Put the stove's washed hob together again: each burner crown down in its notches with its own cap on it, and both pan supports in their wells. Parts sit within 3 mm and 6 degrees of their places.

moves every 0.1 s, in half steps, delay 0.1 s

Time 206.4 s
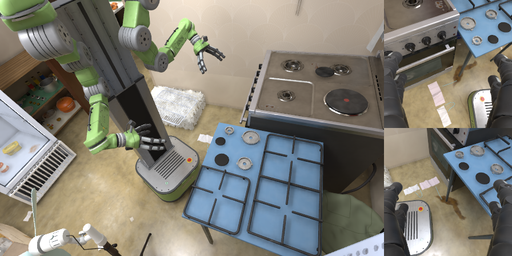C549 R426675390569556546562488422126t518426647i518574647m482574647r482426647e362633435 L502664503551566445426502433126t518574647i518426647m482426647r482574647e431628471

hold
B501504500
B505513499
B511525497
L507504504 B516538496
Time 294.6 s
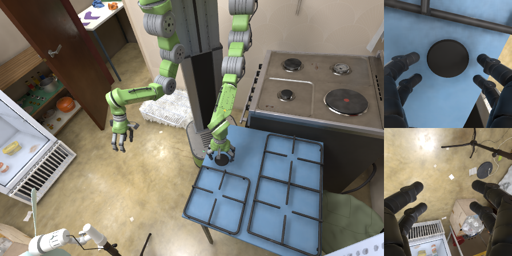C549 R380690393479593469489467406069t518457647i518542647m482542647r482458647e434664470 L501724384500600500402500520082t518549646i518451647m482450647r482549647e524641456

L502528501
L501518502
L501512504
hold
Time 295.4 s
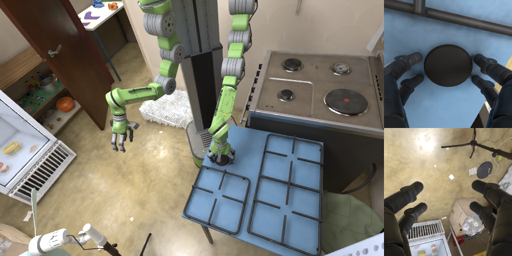C549 R380690393479593469489467406069t518457647i518542647m482542647r482458647e434664470 L501729384500600500402500520073t518544646i518455646m482454646r482546646e524642454

Lt500501500i500500501m500505500r500495500
Lt500499500i500502500m500502500r500498500
Lt500495499i500507499m500507499r500493499
Lt500490499i500513499m500512499r500488499
L501498504t500490499i500515498m500515498r500485498
L501488504
L501472504
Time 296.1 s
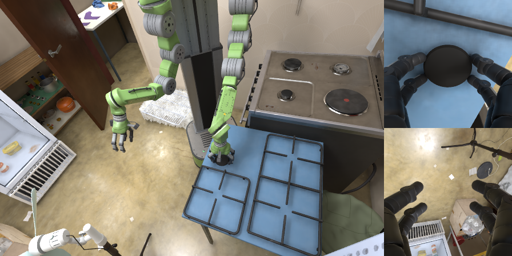C549 R380690393479593469489467406069t518457647i518542647m482542647r482458647e434664470 L501729384500600500402500520062t518539646i518461646m482460646r482539646e524642454

L501456502500500500500
L501446502
L502442501
L502452501
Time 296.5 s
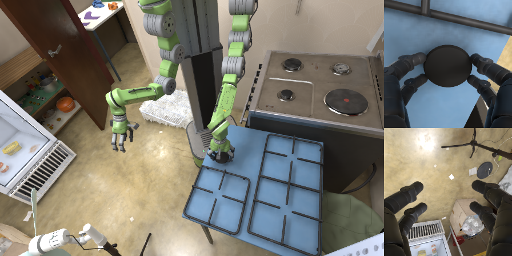C549 R380690393479593469489467406069t518457647i518542647m482542647r482458647e434664470 L501721384500600500402500520062t518539646i518461647m482460646r482539646e524640456

hold
hold
L501498502
hold
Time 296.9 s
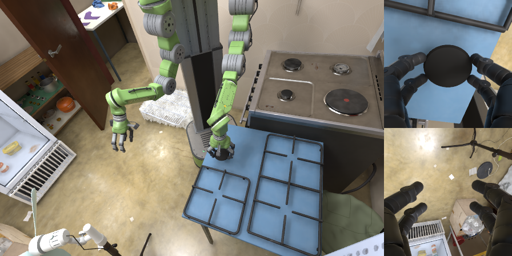C549 R380690393479593469489467406069t518457647i518542647m482542647r482458647e434664470 L501716384500600500402500520062t518539646i518461647m482460646r482539646e525639457

L513494501498498501500
L536488496494498502500
L565480494488498503500
L586474494484496502500
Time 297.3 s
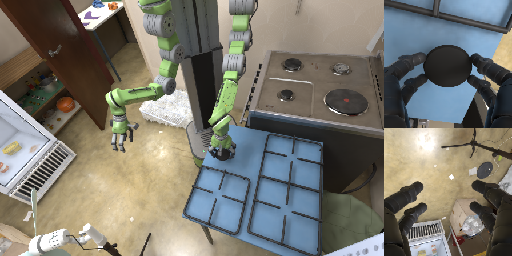C549 R380690393479593469489467406069t518457647i518542647m482542647r482458647e434664470 L504715383500600498402500520062t518539646i518461647m482460646r482539646e526639458

L601470498484496501500e546524545
L609466502484496501500e546524545
L613466509483496499500
L614466513485494498500
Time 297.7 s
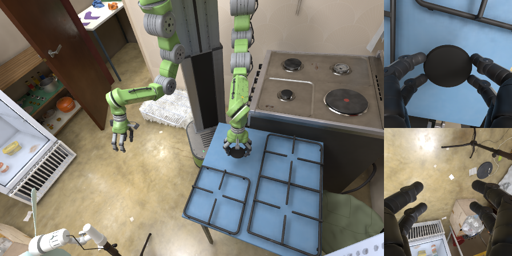C549 R380690393479593469489467406069t518457647i518542647m482542647r482458647e434664470 L523709382498599487401500517062t518539646i518461647m482460646r482539646e536644467

L612468520486494496500
L611466524488494495500
L609466531490494493500
L608466536491494492500
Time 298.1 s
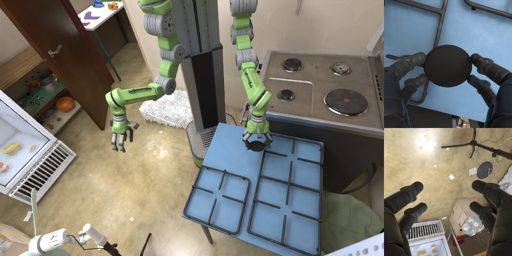C549 R380690393479593469489467406069t518457647i518542647m482542647r482458647e434664470 L546702385500597477401503513062t518539646i518461647m482460646r482539646e543646477

L605468541493494491500
L604466543493494491500
L604466545495494491500
Re500498500 L602466550497494490500e516506527
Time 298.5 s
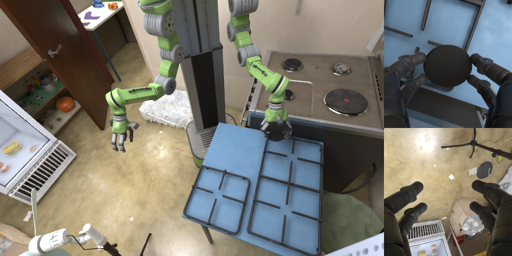C549 R380690393479593469489467406069t518457647i518542647m482542647r482458647e434664470 L568695392506595471401509509062t518539646i518461647m482460646r482539646e547647485

L600468552497492490500
L598468553499492490500
L601468554501492489500
L599470557502494491500
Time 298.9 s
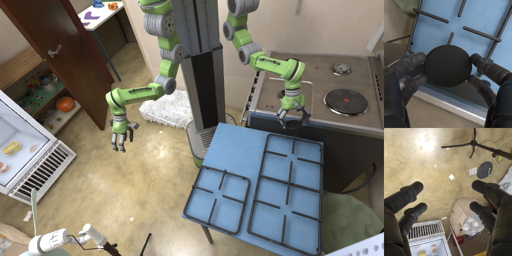C549 R380690393479593469489467406069t518457647i518542647m482542647r482458647e434664470 L589688402513594469401515504062t518539646i518461647m482460646r482539646e550647491

L598476559504494493500
L599480561504492493500
L597486564506492492500
L597488564506492492500
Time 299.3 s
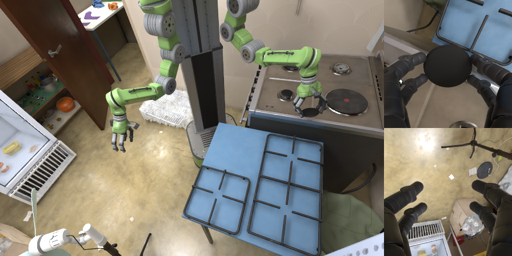C549 R380690393479593469489467406069t518457647i518542647m482542647r482458647e434664470 L609683414519594471402520500062t518539646i518461647m482460646r482539646e554646492

L596490566507492494500
L595490569507494496500
L595492571510494497500
L593492571510492497500
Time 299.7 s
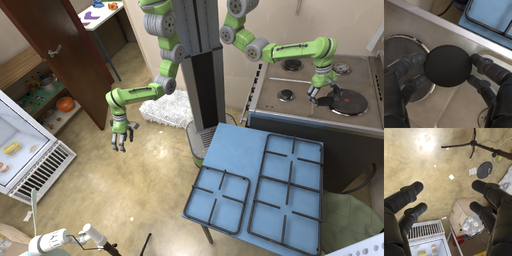C549 R380690393479593469489467406069t518457647i518542647m482542647r482458647e434664470 L629681427524594476403524496062t518539646i518461647m482460646r482539646e560644492

Re500498500 L590494574510492499500e547496497
L587496579510494499500
L586498582509494502500
L582498585509494504500
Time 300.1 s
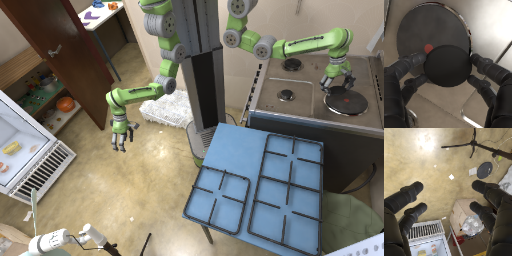C549 R381690393479593469489467406069t518457647i518542647m482542647r482458647e434664470 L648681442525596484403524493062t518539646i518461647m482460646r482539646e570643492

L579498588510494505500
L573500589510494505500
L570502592509494508500
L565504598509494510500
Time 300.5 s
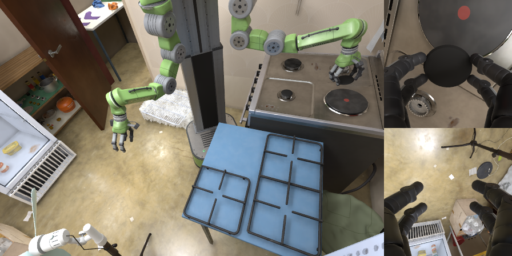C549 R381690393479593469489467406069t518457647i518542647m482542647r482458647e434664470 L663681457522597490403521491062t518539646i518461647m482460646r482539646e582638494

L560504601507494510500
L554506603508494512500
L546506601506496513500
L538504595506496513500
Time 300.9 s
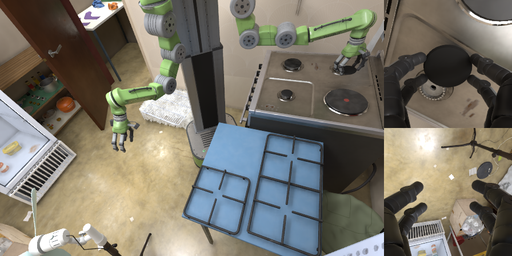C549 R381690394479593469489467406069t518457647i518542647m482542647r482458647e434664470 L677683480513599497401512488062t518539646i518461647m482460646r482539646e595633498

L529506585503496512500
L520508571503498510500
L512512555502498508500
L508512541502498506500
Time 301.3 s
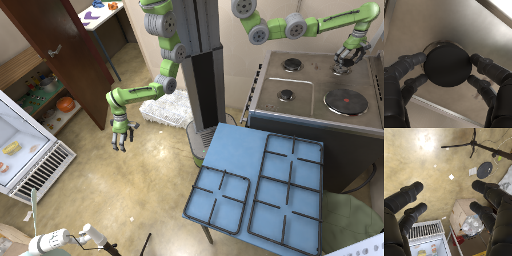C549 R381690394479593469489467406069t518457647i518542647m482542647r482458647e434664470 L684684496504600499401504486062t518539646i518461647m482460646r482539646e605627504

L503508526501498504500
L499502513
hold
hold
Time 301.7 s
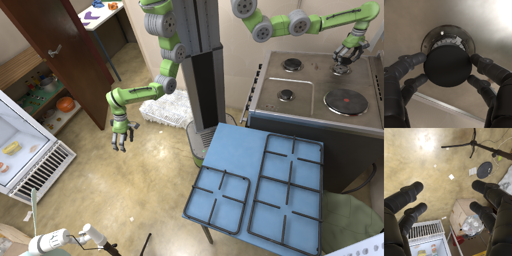C549 R381690394479593469489467406069t518457647i518542647m482542647r482458647e434664470 L685687503500600500401500485062t518539646i518461647m482460646r482539646e608625507

hold
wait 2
L496496501
hold
hold
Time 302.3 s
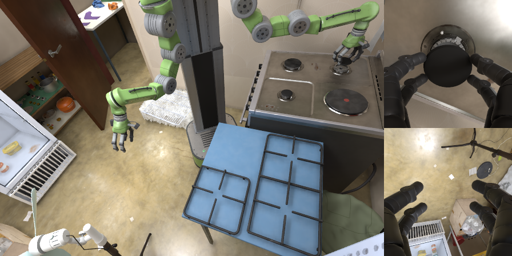C549 R381690394479593469489467406069t518457647i518542647m482542647r482458647e434664470 L685687503500600500401500485062t518539646i518461647m482460646r482539646e608625507

hold
Re504488505 L498514499
L499528496498502501500
L499530498
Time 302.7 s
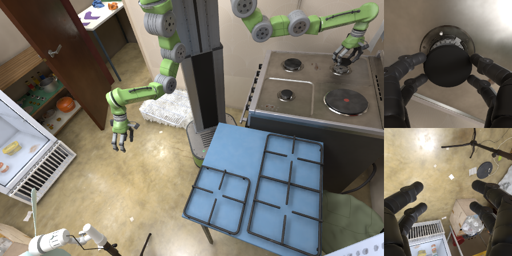C549 R381690393479593469489467406069t518457647i518542647m482542647r482458647e434663470 L685689503500600500401500485062t518539646i518461647m482460646r482539646e608625507

L500526500
L498518501
L496516501
L496510501
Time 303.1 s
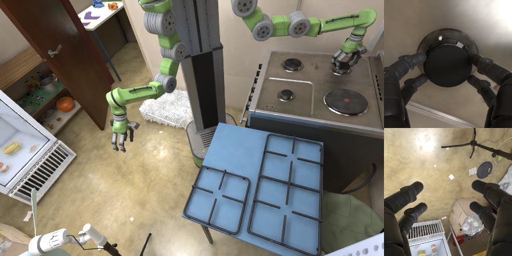C549 R381690393479593469489467406069t518457647i518542647m482542647r482458647e434662471 L685694503500600500401499486062t518539646i518461647m482460646r482539646e609627507

L498506501
hold
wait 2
Lt500495500i500507500m500507500r500493500
Lt500501500i500500501m500501500r500500501
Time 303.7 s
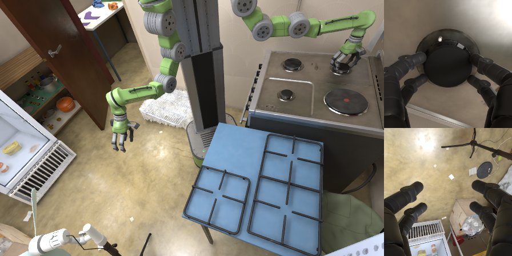C549 R381690393479593469489467406069t518457647i518542647m482542647r482458647e434662471 L685695502500600499401500486064t518540647i518460647m482459647r482540647e609628507

Li500499500m500499500r500501500
Lt500501500i500499500m500498500r500501500
Lt500502500i500498500m500498500r500502500
Lt500503500i500497500m500497500r500503500
Lt500507500i500493500m500494500r500507500
Lm500495500r500506500
Lr500504500
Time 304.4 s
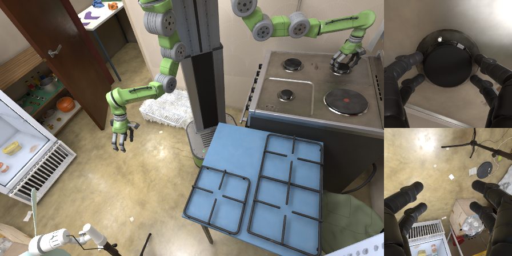C549 R381690393479593469489467406069t518457647i518542647m482542647r482458647e434662471 L685696502500600500401500486075t518546647i518454647m482454647r482546647e609628507

hold
L498486501
L498466501
L497452503
L497450503
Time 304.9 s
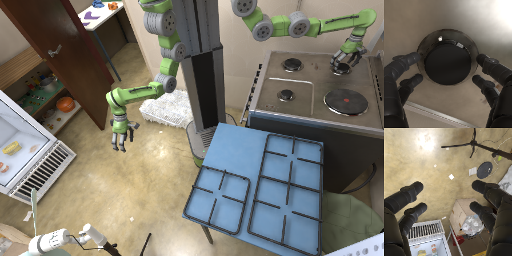C549 R381690393479593469489467406069t518457647i518542647m482542647r482458647e434662471 L685693502500600499401500486080t518548647i518452647m482452646r482548647e608627506

L499460502
hold
L498494501
hold
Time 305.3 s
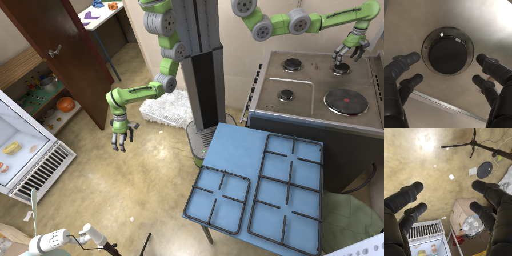C549 R381690394479593469489467406069t518457647i518542647m482542647r482458647e434662471 L685685503500600500401500486080t518548647i518452647m482452646r482548647e608623507

hold
B501497500
B504487500
L496496501 B508472500
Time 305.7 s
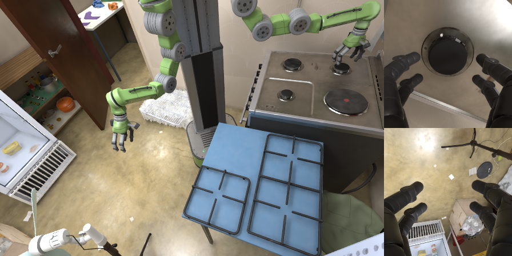C549 R381690393479593469489467406069t518457647i518542647m482542647r482458647e434662471 L685686502500600499401500486080t518548647i518452647m482452646r482548647e608623506

B512458500
B515447500
B517441500
B517440500
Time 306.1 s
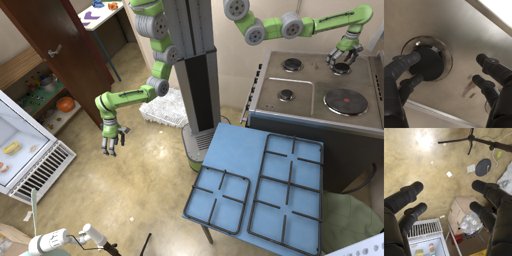C549 R370689388478593469489466406069t518457647i518542647m482542647r482458647e420662463 L675686497499600499401499486080t518548647i518452647m482452646r482548647e594624499

B516443500
B514450500
B511461500
B507476500
